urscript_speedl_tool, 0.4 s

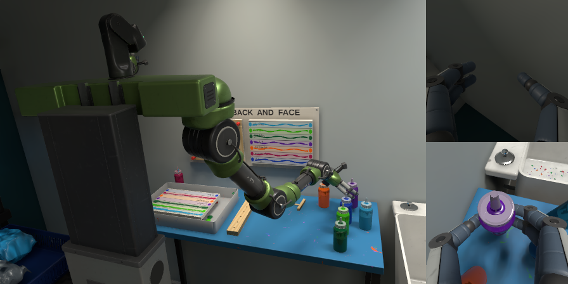R 547 709 1310, 74 67 -4, -4 -2 -100, 42, tips 0 -30 145, 12 29 146, -12 29 146. L -403 30 1724, 4 -53 85, 2 85 53, 65, tips 0 41 145, 12 -41 146, -12 -41 146. Base. Camera 805, -3 30 95, 100 10 0

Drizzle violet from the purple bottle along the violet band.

speedl(in_tool([0.002, -0.003, -0.280, -0.03, 0.52, -0.82]), a=5) # right
rq_move(201) # right
set_thumb([0.000, 0.000, 0.000]) # right
set_index([0.000, 0.000, 0.000]) # right
set_middle([0.000, 0.000, 0.000]) # right
speedl(in_tool([-0.001, -0.001, -0.001, 0.00, 0.00, 0.00]), a=5) # left
rq_move(121) # left
set_thumb([0.000, 0.000, 0.000]) # left
set_index([0.000, 0.000, 0.000]) # left
set_middle([0.000, 0.000, 0.000]) # left
set_base([0.000, 0.000, 0.000])
